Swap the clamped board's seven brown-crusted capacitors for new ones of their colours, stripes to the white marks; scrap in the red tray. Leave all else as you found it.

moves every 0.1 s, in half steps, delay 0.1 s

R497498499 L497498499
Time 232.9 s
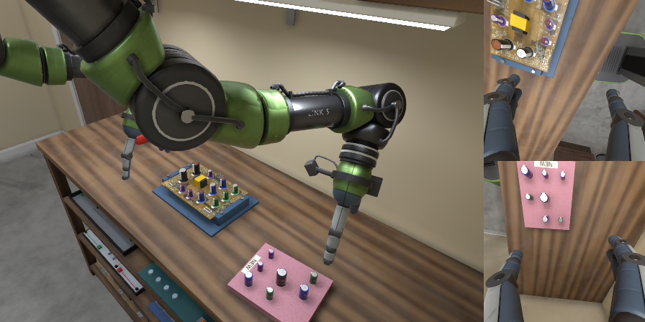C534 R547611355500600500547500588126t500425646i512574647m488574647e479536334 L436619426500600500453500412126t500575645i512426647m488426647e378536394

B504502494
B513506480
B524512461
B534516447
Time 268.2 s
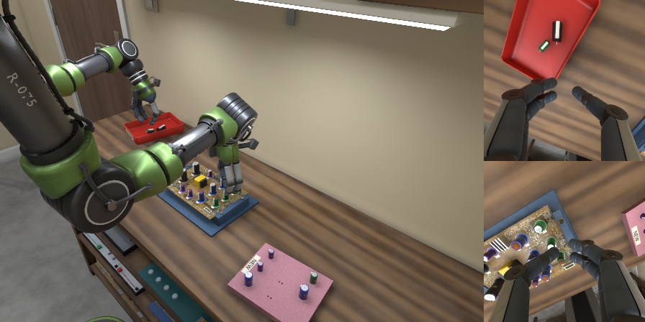C534 R492635415505599488539487409015t500483645i512515646m488515646e444575338 L417631506492599515582515445022t500520645i512481646m488482646e367569432

R530498450502530499500 L557500407527610509500
R532498446502532499500 L557500410529612508500
R535500440502536499500 L557502410530616507500
R537500439501536497500 L555500411530618507500
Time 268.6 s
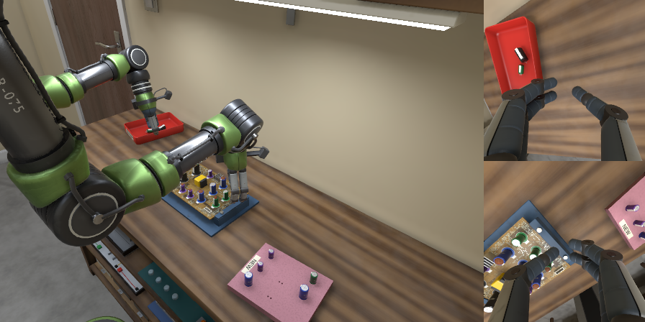C534 R498634407503599489522488403015t500483645i512515646m488515646e441576333 L426631491503594533531530410022t500520645i512481646m488482646e367572420

R538500436501538497500 L555500411529620508500
R538498436501538497500 L556500413527620509500
R539498435502538499500 L557502414526620512500
R540498437502538499500 L558500416525622513500
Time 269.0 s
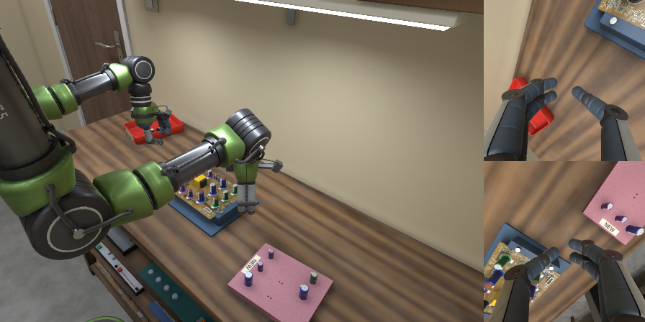C534 R504634396501599489500489401015t500483645i512515646m488515646e438576329 L436631476526588539466546418022t500520645i512481646m488482646e364575411

R540500437502538499500 L557500414522622517500
R539500438501538497500 L557498414519622519500
R538500436501538497500 L557500414517620523500
R538498436501538497500 L557498414514616526500
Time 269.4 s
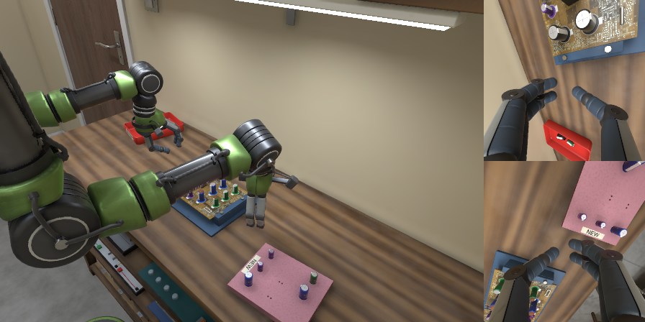C534 R511635385499599490478490403015t500483645i512515646m488515646e436577326 L446631461541587526418548469022t500520645i512481646m488482646e364575406

R538498436502538499500 L557498414512612530500
R538498436502538499500 L557496414509608532500
R538500436502538499500 L554498416508604535500
R539498438501538497500 L552496417507600533500
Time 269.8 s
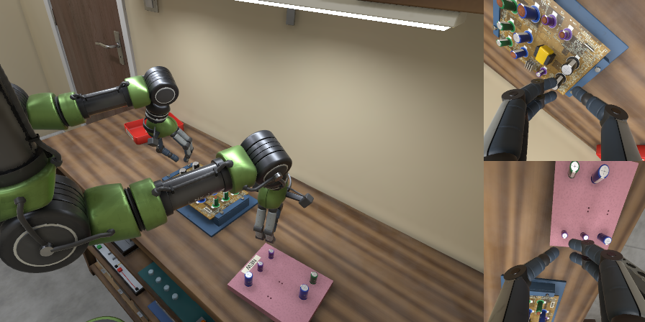C534 R517634374498600491456491411015t500483645i512515646m488515646e434577324 L456631446536593506411533531022t500520645i512481646m488482646e370574406

R538498436501538497500 L550498421507592533500
R539498438502538499500 L545496424506586532500
R537498439502538499500 L540498432505578527500
R535498443503536498500 L537498439505570523500
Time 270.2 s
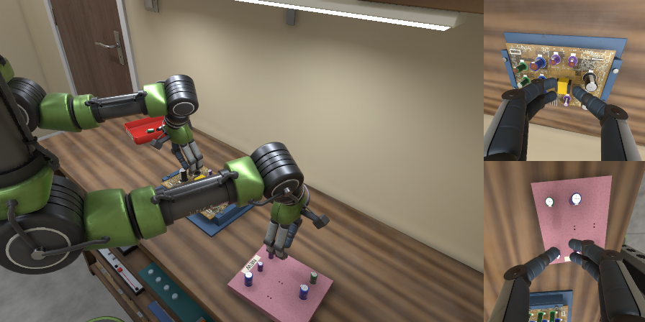C534 R524635364496600493437492423015t500483645i512515646m488515646e434577323 L464631432517598496436514575022t500520645i512481646m488482646e380572404

R531498447503532498500 L533498448505562518500
R527498452502528499500 L529498456504554514500
R523498457502524499500 L525498465504544510500
R520498464500522500500 L522502472503536505500
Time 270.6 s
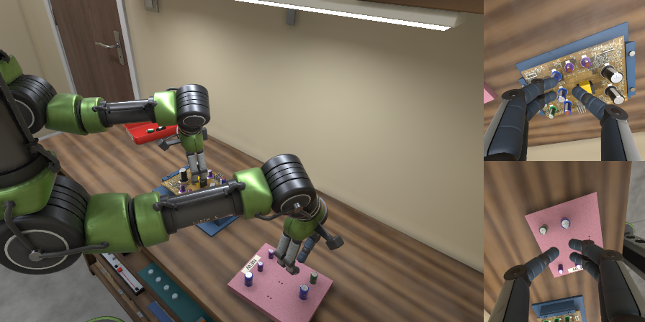C534 R530635355496600496423494436015t500483645i512515646m488515646e435577323 L470631423503600495466506594022t500520645i512481646m488482646e387569401

R516504469500520500500 L516512480502526503500
R514510474499516498500 L509524485501520502500
R510522479501512497500 L502536492500512500500
R508530486501508497500 L500544496499508498500
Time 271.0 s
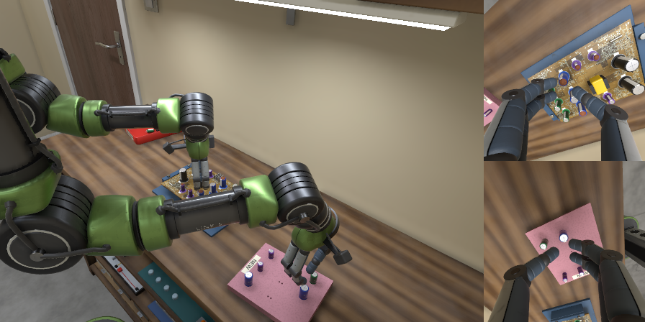C534 R533636349496600497417494445015t500483645i512515646m488515646e436577323 L473633420500600496481504598022t500520645i512481646m488482646e390568400

R504532491500506500500 L496542498
R501528494500504500500 L497534499
hold
R497508499 L497508499
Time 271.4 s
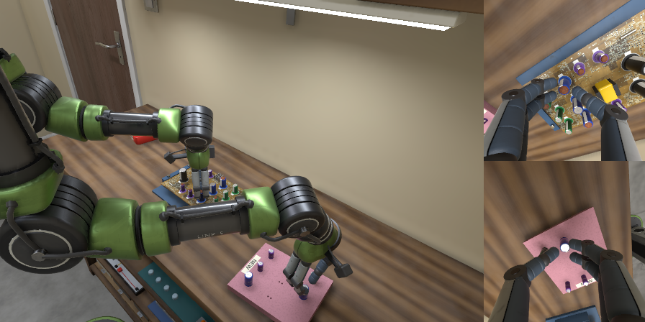C534 R534641347496600497415495448015t500483645i512515646m488515646e437577323 L473640419501600495483505598022t500520645i512481646m488482646e390568400

R497500499
hold
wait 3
R497498502 L497500502
hold
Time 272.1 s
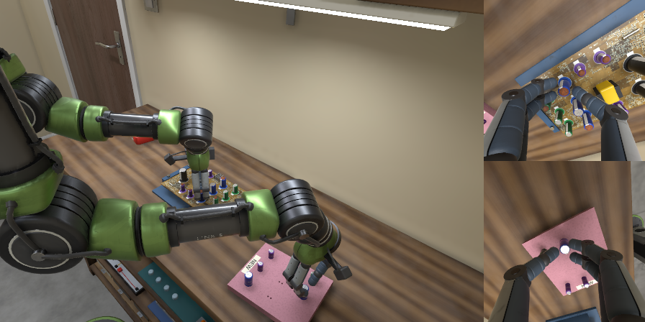C534 R534642347496600497415495448015t500483645i512515646m488515646e436577323 L473641419501600495483505598022t500520645i512481646m488482646e390568400

L495500503
hold
hold
hold
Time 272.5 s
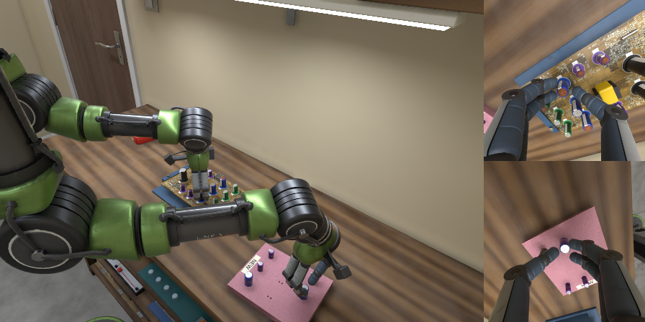C534 R534642348496600497415495448015t500483645i512515646m488515646e436577323 L472641420501600495483505598022t500520645i512481646m488482646e390568400

Rt500497500i500503500m500503500 L497496499t500496500i500504500m500504500
R498500501500502500500 L496496500500498500500i500505500m500505500
R497502502 Lt500496500
R497504502 L497500499t500496500i500505500m500505500
R497508499500502500500 Lt500496500i500505500m500505500
R497512499 L497498499t500496500i500505500m500505500
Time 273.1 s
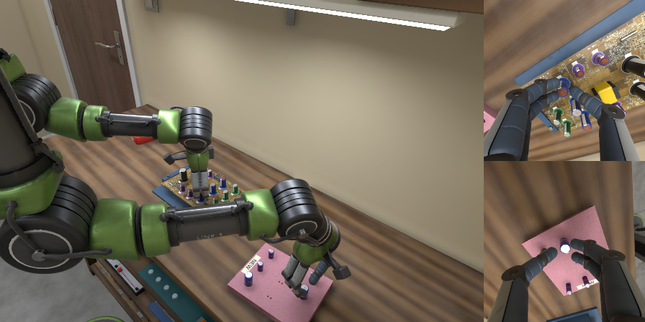C534 R534642348496600497414495449020t500481645i512518646m488518646e436577323 L472641420501600495482505598013t500516645i512485646m488486647e390568400

R497512499 L498496501t500499500i500501500m500501500
R497510499 L498494501t500489495i500509496m500509496
R497508499 L498492501t500477487i500517491m500517491
L497486499t500470481i500524487m500524487
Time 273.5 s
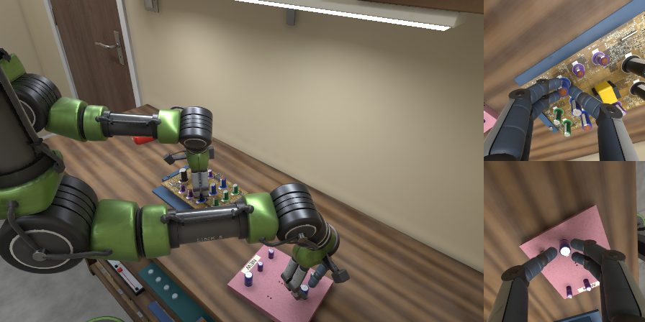C534 R534645348495600497414495449020t500480645i512518646m488518646e437577323 L472641420501600495482505598009t500514645i512487647m488488647e390568400

R497502499 L497478499499500498500t500472483
L497472499i500524487
L496480500t500474485
hold
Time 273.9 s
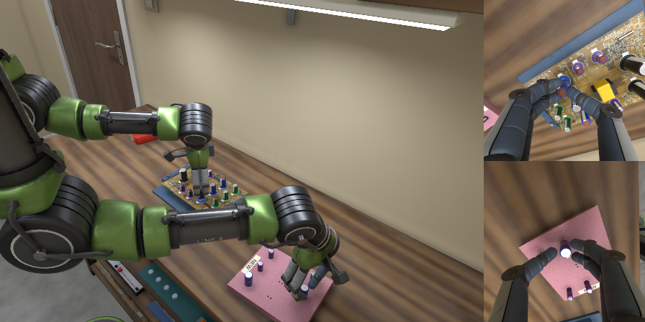C534 R534645348495600497414495449020t500480645i512518646m488518646e437577323 L472638420501600495482505598005t500511643i512488646m488490646e389568400

hold
hold
hold
Rt500503500i500496500m500496500 L497488499t500477487i500522489m500521489
